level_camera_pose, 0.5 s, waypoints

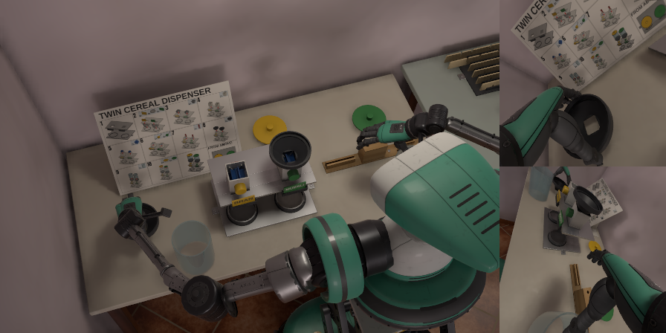R 365 1493 911, 1 100 -2, -95 1 31, 96, tips 15 -30 113, 22 123 113, 4 124 115, -13 124 110, -29 118 91. L -367 1623 764, -1 100 -1, 27 0 -96, 96, tips 16 19 120, 21 -111 122, 4 -111 124, -12 -108 121, -28 -101 104. Base. Camera 2464, -2 86 50, 100 2 0
R591873478501600498405501531096t500500500i500500500m500500500r500500500l500500500 L408906441499600499527500404096t500500500i500500500m500500500r500500500l500500500 B500500500

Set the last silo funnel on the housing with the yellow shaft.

R592873478r500499500l500501499 L428884447502600499526498403096t496484503i499516505m501508501r501506501
